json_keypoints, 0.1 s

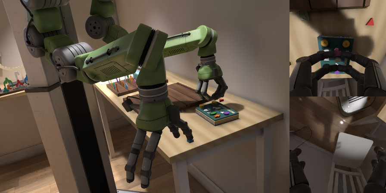R 415 -368 120, 0 0 -100, 29 96 0, 126, tips 19 -94 133, 18 94 134, -18 95 134, -18 -94 134. L 466 170 42, 7 -7 -99, 78 63 1, 13, tips 19 14 131, 18 -15 131, -18 -6 130, -18 6 130. Base. Camera 593 -839 454, -36 87 -34, 93 33 -16
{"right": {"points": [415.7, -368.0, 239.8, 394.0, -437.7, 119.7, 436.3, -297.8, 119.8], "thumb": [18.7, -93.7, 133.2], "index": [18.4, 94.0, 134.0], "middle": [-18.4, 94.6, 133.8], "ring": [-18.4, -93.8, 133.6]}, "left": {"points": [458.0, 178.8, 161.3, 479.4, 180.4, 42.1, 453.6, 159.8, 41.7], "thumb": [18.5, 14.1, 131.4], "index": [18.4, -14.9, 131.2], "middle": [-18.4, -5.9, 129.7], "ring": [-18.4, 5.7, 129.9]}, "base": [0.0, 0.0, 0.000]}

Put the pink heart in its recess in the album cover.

{"right": {"thumb": [18.7, -93.6, 133.2], "index": [18.4, 93.6, 133.6], "middle": [-18.4, 93.7, 133.7], "ring": [-18.4, -94.1, 133.5]}, "left": {"points": [447.3, 160.7, 160.8, 460.1, 152.3, 41.4, 440.7, 147.5, 41.3], "thumb": [18.5, 4.1, 125.4], "index": [18.4, 0.0, 123.1], "middle": [-18.4, 5.1, 122.7], "ring": [-18.4, -5.3, 122.9]}}
